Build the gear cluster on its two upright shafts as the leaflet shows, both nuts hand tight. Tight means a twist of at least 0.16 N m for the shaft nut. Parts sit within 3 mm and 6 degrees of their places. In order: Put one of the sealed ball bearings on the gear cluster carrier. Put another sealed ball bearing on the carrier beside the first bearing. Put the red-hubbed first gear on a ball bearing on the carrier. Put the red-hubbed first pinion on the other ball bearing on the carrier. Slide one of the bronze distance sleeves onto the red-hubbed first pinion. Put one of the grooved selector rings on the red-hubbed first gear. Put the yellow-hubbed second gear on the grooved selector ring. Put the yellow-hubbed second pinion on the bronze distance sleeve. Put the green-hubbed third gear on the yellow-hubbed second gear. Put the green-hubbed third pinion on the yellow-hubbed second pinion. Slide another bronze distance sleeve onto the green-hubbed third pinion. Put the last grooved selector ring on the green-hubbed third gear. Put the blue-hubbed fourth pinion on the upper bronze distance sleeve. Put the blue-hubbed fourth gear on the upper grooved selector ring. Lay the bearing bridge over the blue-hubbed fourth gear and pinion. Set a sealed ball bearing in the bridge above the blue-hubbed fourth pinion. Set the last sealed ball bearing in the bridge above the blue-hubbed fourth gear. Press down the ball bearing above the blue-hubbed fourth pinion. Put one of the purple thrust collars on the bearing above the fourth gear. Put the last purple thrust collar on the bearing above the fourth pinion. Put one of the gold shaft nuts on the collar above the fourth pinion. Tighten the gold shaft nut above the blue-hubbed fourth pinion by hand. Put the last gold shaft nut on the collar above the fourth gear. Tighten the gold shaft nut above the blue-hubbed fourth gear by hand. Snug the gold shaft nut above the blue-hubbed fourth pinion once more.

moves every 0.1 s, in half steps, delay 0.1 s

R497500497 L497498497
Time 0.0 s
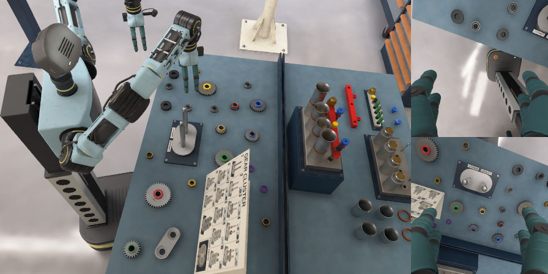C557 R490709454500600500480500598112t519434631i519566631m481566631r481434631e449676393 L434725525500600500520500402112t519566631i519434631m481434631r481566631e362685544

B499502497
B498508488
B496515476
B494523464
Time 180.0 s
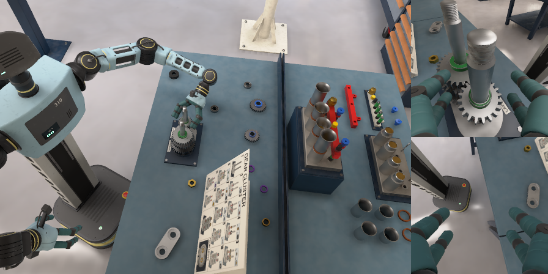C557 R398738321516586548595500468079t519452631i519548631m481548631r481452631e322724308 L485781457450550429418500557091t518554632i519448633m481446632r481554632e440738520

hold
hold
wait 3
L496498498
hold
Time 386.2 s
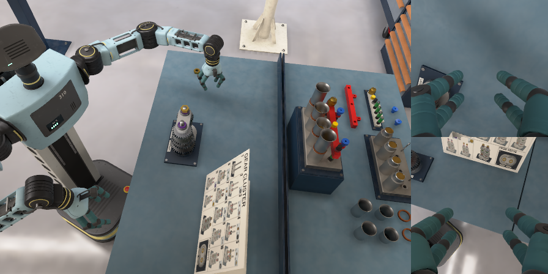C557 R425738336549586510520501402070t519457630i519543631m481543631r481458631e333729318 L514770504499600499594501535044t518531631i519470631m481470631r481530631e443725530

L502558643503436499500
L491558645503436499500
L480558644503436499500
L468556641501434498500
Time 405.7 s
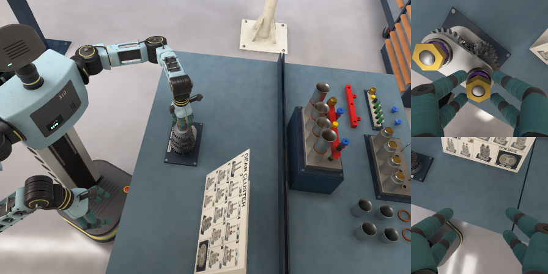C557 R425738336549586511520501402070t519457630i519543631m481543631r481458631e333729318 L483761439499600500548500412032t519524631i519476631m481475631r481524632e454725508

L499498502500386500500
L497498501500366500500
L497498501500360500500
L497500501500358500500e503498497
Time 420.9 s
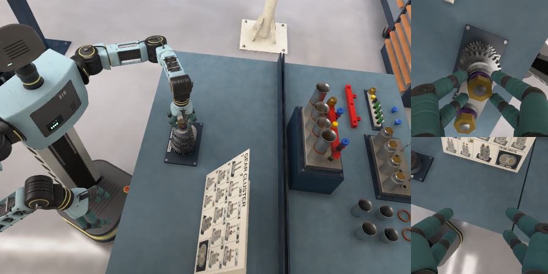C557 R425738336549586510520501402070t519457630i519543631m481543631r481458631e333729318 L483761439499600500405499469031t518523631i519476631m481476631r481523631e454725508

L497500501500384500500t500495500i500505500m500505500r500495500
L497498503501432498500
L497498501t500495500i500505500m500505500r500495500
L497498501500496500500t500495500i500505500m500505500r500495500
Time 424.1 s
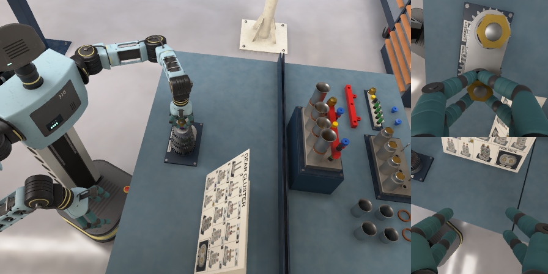C557 R425737336549586510520500402070t519457630i519543631m481543631r481458631e334729318 L483761440499600500600501502000t520505628i519490629m481485631r481514631e454725508

L502496496500544500500
L502496496500544500500
L502496496498544499500
L500496496499544497500
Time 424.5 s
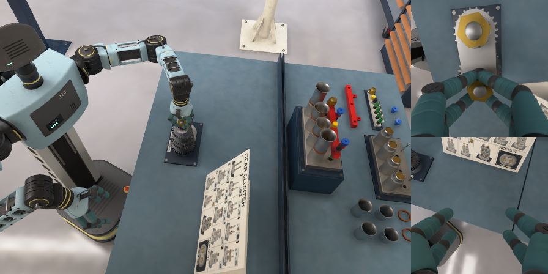C557 R425737336549586510520500402070t519457630i519543631m481543631r481458631e334729318 L483761440499600501597501474000t520505628i519490630m481485631r481514631e454725508

L500496496501544498500
L500496496500546500500
L500496496500546500500
L500496496500546500500
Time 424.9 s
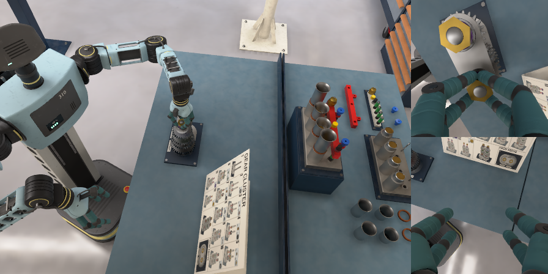C557 R425737337549586510520500402070t519457630i519543631m481543631r481458631e334729318 L483761440500600500586500449000t520505628i519490630m481485631r481514631e454725508

L500496496501544498500
L500496496501544498500e503494499
L500496496498544499500
L498496495498546499500
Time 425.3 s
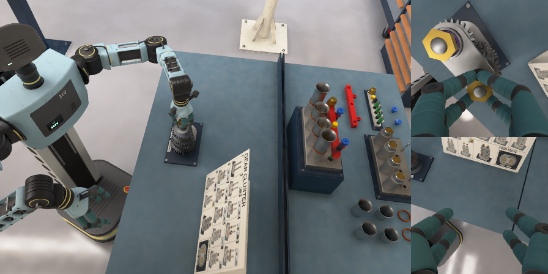C557 R425737337549586510520500402070t519457630i519543631m481543631r481458631e334729318 L483761440500600501569501427000t520504627i519489630m481485631r481514631e454725508

L498496495500538500500
L498498499500500500500
hold
hold
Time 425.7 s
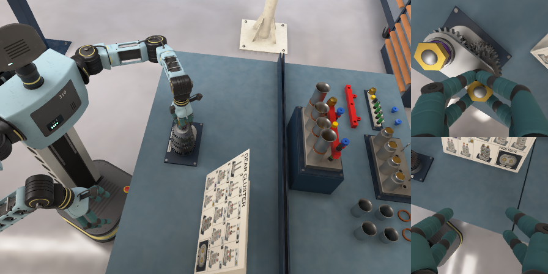C557 R425737336549586510520500402070t519457630i519543631m481543631r481458631e334729318 L483761440499600500553501415000t520503627i519489630m481485631r481514631e454725508

hold
hold
L499498497500502500500
L499498497500510500500
L498498499500522500500
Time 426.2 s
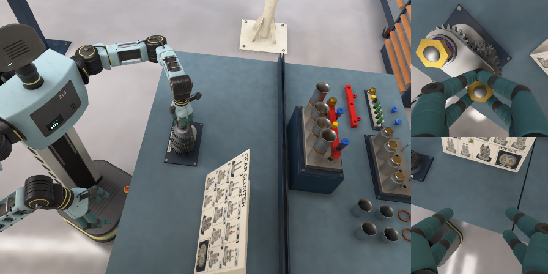C557 R425738336549586510520500402070t519457630i519543631m481543631r481458631e334729318 L483761440499600500557501418000t520504627i519490629m481485631r481514631e454725508

L498498499501528498500
L496498498501528498500
hold
hold
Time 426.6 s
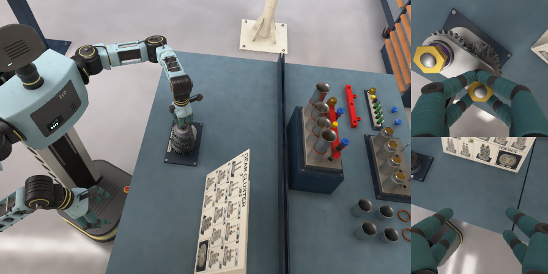C557 R425738336549586510520501402070t519457630i519543631m481543631r481458631e334729318 L483761440500600500545501411000t520503627i519489629m481486630r481515631e454725508

L496498498500504500500
hold
hold
Lt499499499i500515493
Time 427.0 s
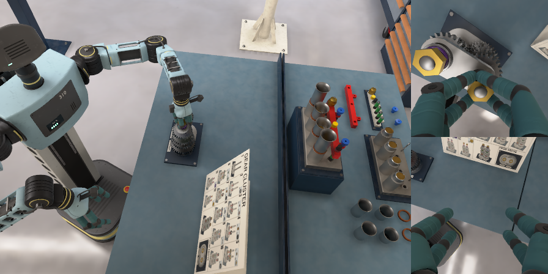C557 R425738336549586510520500402070t519457630i519543631m481543631r481458631e334729318 L483761440499600500542500409000t520503627i519489629m481486630r481516631e454725508

Lt499504501i500509496m500511495r500485494
Lt499512503i500498500m500500499r500497498
Lt499518504i500490501m500493500r500505499
Lt499519505i500488502m500491501r500505500
Lt499517503m500491501r500505500
L496500498i500495501m500496501r500503500
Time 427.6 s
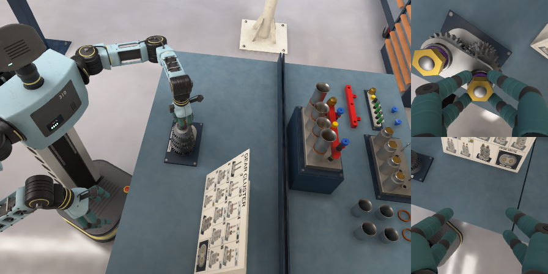C557 R425738336549586510520501402070t519457630i519543631m481543631r481458631e334729318 L483761440500600500542500409024t519520631i519481631m481480631r481521631e454725508

Lt500501500m500499500r500501500
L499496502t500504500i500493500m500494500r500506500
L499480502t500508500i500489500m500490500r500510500
L497458501t500504500i500494500m500494500r500506500
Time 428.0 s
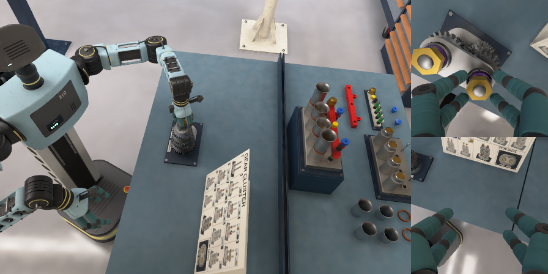C557 R425738336549586510520501402070t519457630i519543631m481543631r481458631e333729318 L483761440500600500542501409036t519527631i519475631m481475631r481525631e454725508

L497436501t500513500i500486500m500486500r500514500
L497418501t500517500i500482500m500482500r500519500e506486476
L497412501
L496416500e503466479
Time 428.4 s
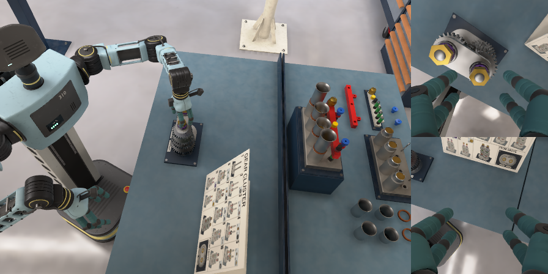C557 R425738336549586510520501402070t519457630i519543631m481543631r481458631e333729318 L483749440500600500542500409068t519543632i519459632m481459632r481541632e455723506

L495428502500498500500e499454487
L495444502m500498500e497456492
L495464502e496470494
hold
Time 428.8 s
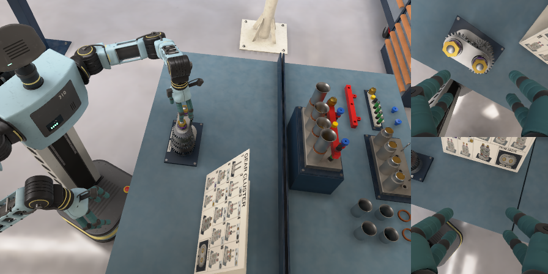C557 R425738336549586510520501402070t519457630i519543631m481543631r481458631e333729318 L482738440500600500542500409079t519548631i519453631m481453631r481548631e455716503

hold
hold
L499500502
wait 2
L503502508500492500500t500489500i500511500m500511500r500488500e498492505
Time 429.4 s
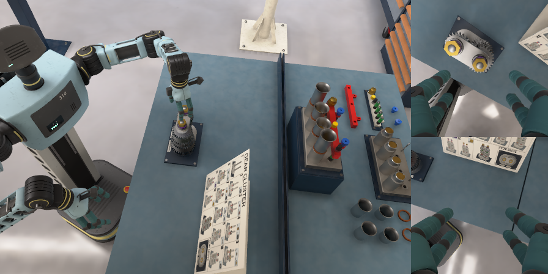C557 R425738336549586511520501402070t519457630i519543631m481543631r481458631e334730318 L482736440500600500542500409079t519548631i519453631m481452631r481548631e455714503

L504508515500480500500e495488515
L506518527498460499500t500489500i500511500m500511500r500489500e491486531
L504528537498440499500t500489500i500511500m500511500r500488500e489496539
L504534545500426500500t500488500i500512500m500512500r500488500e488506543
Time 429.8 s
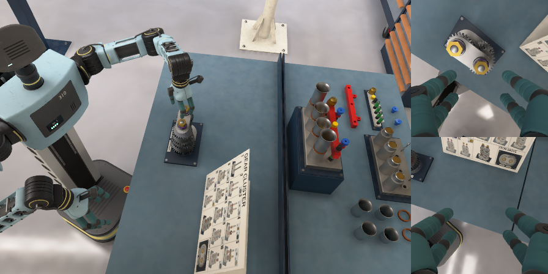C557 R425738336549586511520501402070t519457630i519543631m481543631r481458631e333729318 L483738441500600500552500415059t519537631i519462632m481462631r481538631e454712506

L505538548500418500500t500490500i500512500m500512500r500488500e488514543
L506540551500416500500t500495499i500507499m500507499r500494499e486514542
L506540551500416500500t500497500i500504500m500505500r500496500
L505540548500420500500t500495499i500507498m500507498r500493498
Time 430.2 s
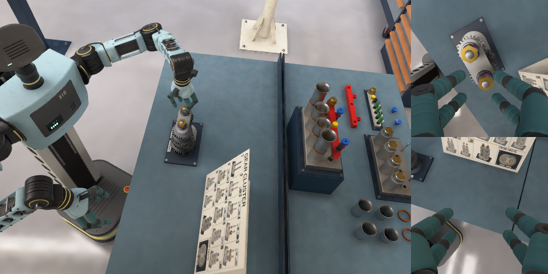C557 R425738336549586511520501402070t519457630i519543631m481543631r481458631e333729318 L485745449500600500586500449035t519525631i519474631m481474631r481526631e451714514

L503540543502428501500t500499500i500501500m500501500r500499500
L501542531502444501500
L502542521502464501500
L500542511500482500500
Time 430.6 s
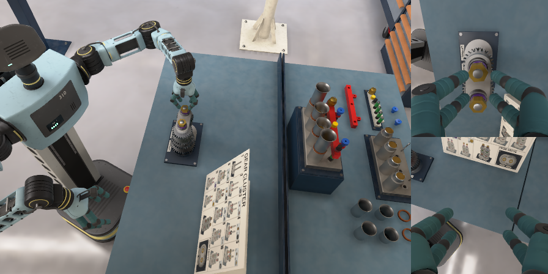C557 R425738336549586511520501402070t519457630i519543631m481543631r481458631e334729318 L486752457500600500600500491029t519523631i519477631m481477631r481523631e448717521

L499540506t500495500i500505500m500505500r500496500
L497532503
L497522501t500495500i500505500m500505500r500495500
Lt500495500i500505500m500505500r500495500
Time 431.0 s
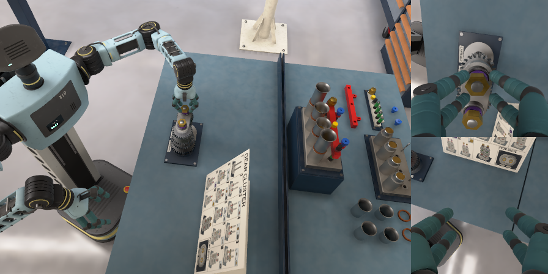C557 R425738336549586511520501402070t519457630i519543631m481543631r481458631e334729318 L486759458500600500600500499024t519520631i519480631m481480631r481521631e448720523

Lt500495500i500505500m500501500r500496500
Lt500495500i500500499m500499500r500495500
Lt500495500i500499500m500499500r500496500
Lt500495500r500496500
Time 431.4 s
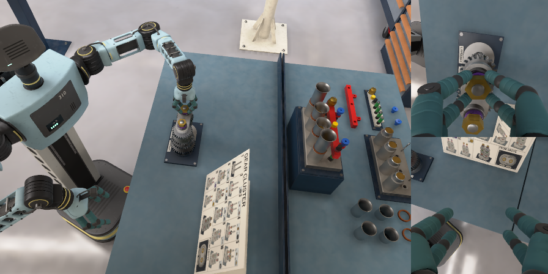C557 R425738336549586510520501402070t519457630i519543631m481543631r481458631e334729318 L486761458500600500600500499016t519514631i519482631m481481631r481516631e448720523

Lt500501500r500495500
hold
Lt500498499i500503499m500502499r500499499
Lt500492498i500510497m500509497r500493497
Lt500489496i500515495m500515495r500487494
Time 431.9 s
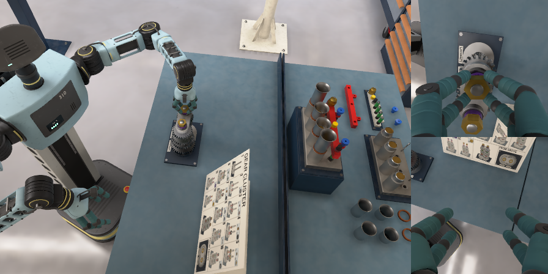C557 R425738336549586510520501402070t519457630i519543631m481543631r481458631e334729318 L486761458500600500600500499016t519513631i519481631m481480631r481513631e448720523

Lt500490496i500515495r500486494
Lm500514495
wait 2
L497498501500514500500
L497498501500530500500
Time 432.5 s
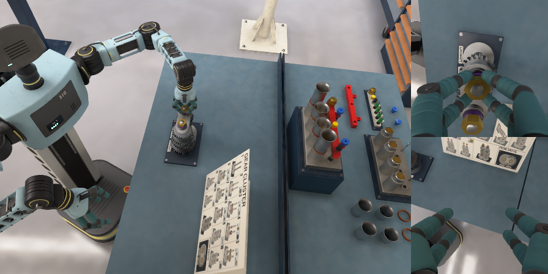C557 R425738336549586510520501402070t519457630i519543631m481543631r481458631e334729318 L486761458500600500600500498011t519510631i519483631m481482631r481511631e448720523

L497498501500542500500
L497498501500546500500t499491496i500516493m500514494r500484493
L497498501500546500500t499491496i500519492m500515494r500482491
L497498501500546500500t499491496i500518492m500517493r500479490e501496498
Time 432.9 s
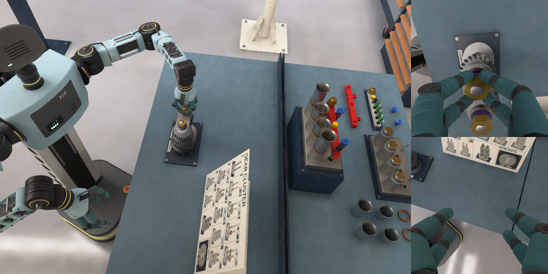C557 R425738336549586511520501402070t519457630i519543631m481543631r481458631e334729318 L486761458500600500597500474005t519507629i519486630m481485630r481511631e448720523

L497496503500546500500i500516493r500483491
L498496504500546500500m500514494r500486493
L498496504498546499500m500512495r500486493
L500496504499544497500
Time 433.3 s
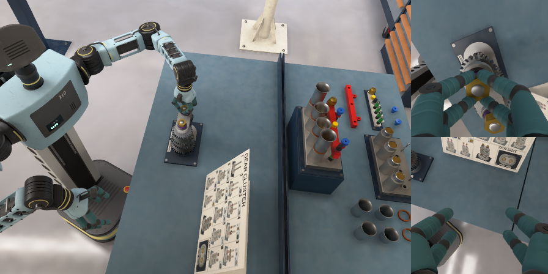C557 R425738336549586511520501402070t519457630i519543631m481543631r481458631e333729318 L486761458499600500586501449001t521504629i519487630m481490629r481508629e448720523

L498500504500500500500
hold
hold
hold
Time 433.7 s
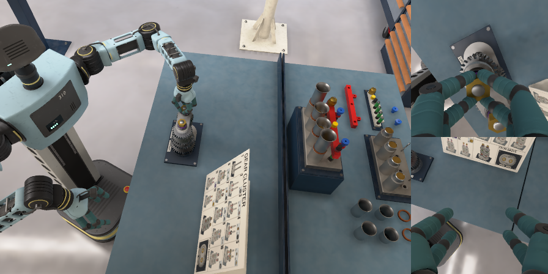C557 R425738336549586511520501402070t519457630i519543631m481543631r481458631e333729318 L485761458499600500584501445001t521505629i519487629m481490629r481507629e448720523

hold
L499498502500502500500
L499498502500510500500
L498498504500522500500
L498498504500530500500
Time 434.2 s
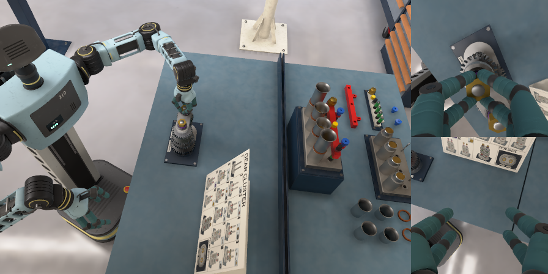C557 R425738336549586511520501402070t519457630i519543631m481543631r481458631e334729318 L485761458499600500582501443001t521504629i519487630m481490629r481507629e448721523

L498498504500532500500
L498498504500524500500
hold
hold
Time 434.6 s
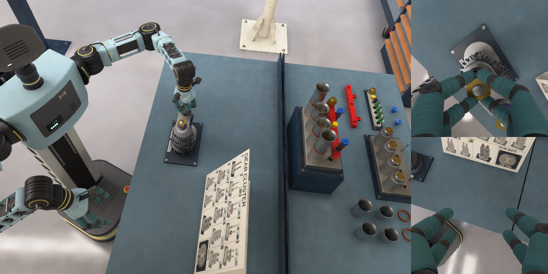C557 R425738336549586511520501402070t519457630i519543631m481543631r481458631e334729318 L485761458499600501572501430000t521503628i519487630m481492629r481508629e448721523

L501498503
hold
hold
L499500502500500500500
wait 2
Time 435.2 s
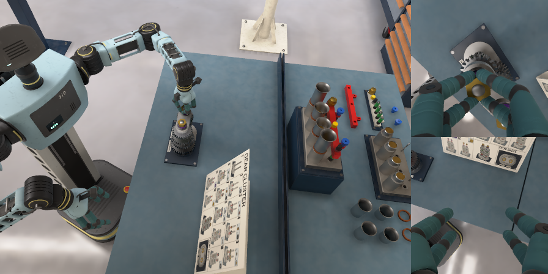C557 R425738336549586511520501402070t519457630i519543631m481543631r481458631e334729318 L485761458499600501572501430000t522503628i519487630m481492629r481508629e448721523

hold
L499500502500500500500
hold
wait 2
Lt498495497m500509495
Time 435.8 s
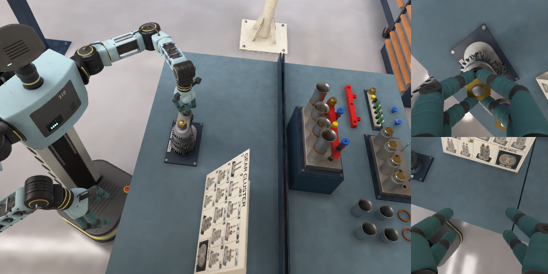C557 R425738336549586511520501402070t519457630i519543631m481543631r481458631e334729318 L485761458499600501572501431000t522503628i519487630m481492628r481508629e448721523

Lt498497498i500512495m500507496r500489494
Lt498506501i500503499m500498500r500499499
Lt498515503i500494501m500489502r500511501
Lt498518503i500492502m500486503r500513502
Lt498516502i500491502m500487503r500514502
Lt498508501i500494501m500490502r500508501
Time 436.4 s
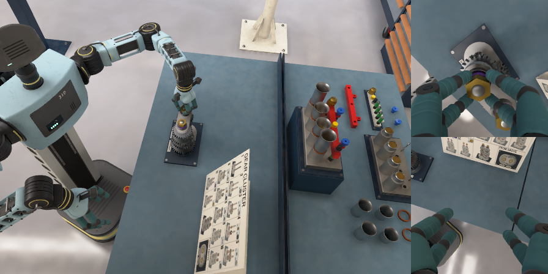C557 R425738336549586511520501402070t519457630i519543631m481543631r481458631e334729318 L485761458499600501572501430021t520519631i519481631m481482631r481518630e448721523

Lt499502500i500498500m500497500r500503500
Li500499500r500501500
L497482501498502499500t500509499i500489499m500491499r500510500
L499458502t500507500i500493500m500494500r500507500
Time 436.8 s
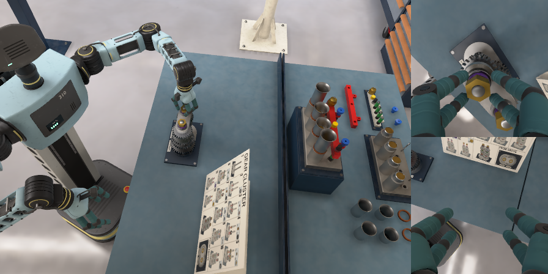C557 R425738336549586510520501402070t519457630i519543631m481543631r481458631e334729318 L485761458499600501572501430030t519523631i519477631m481476631r481523631e448721523

L499428502t500511500i500489500m500489500r500511500
L497406501t500518500i500481500m500481500r500519500
L497394501t500517500r500518500
L497392501e508456473
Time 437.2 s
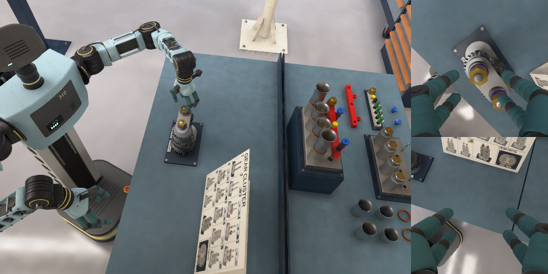C557 R425738336549586510520501402070t519457630i519543631m481543631r481458631e334729318 L486749458499600500571500430064t519541631i519461632m481461632r481539632e448718521

L497402501e505454474
L497418501e501454478
L497444501e502468481
Lm500499500e500480491
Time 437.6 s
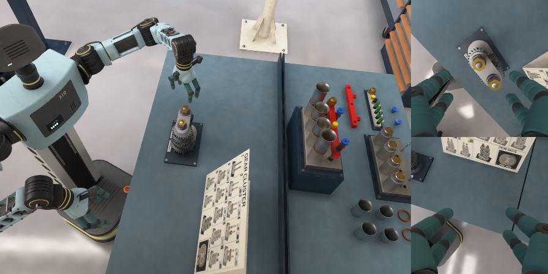C557 R425738336549586510520501402070t519457630i519543631m481543631r481458631e334729318 L486732458499600500571500430079t519548631i519453631m481453631r481548631e449711517

hold
hold
hold
hold
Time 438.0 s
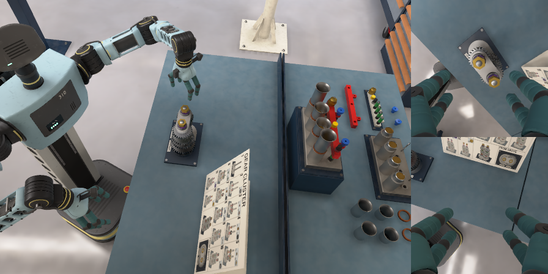C557 R425738336549586510520501402070t519457630i519543631m481543631r481458631e333729318 L486730458499600500571500430079t519548631i519453631m481452631r481548631e449708517

hold
hold
hold
hold
